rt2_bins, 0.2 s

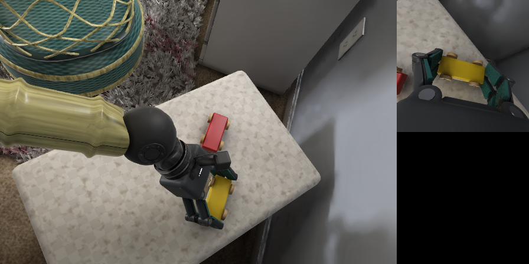R 870 110 479, 48 46 -74, 70 -71 1, 89. Camera 919 -65 1054, -30 32 -90, 44 88 17

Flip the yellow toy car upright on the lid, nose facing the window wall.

0 126 123 134 110 137 129 74
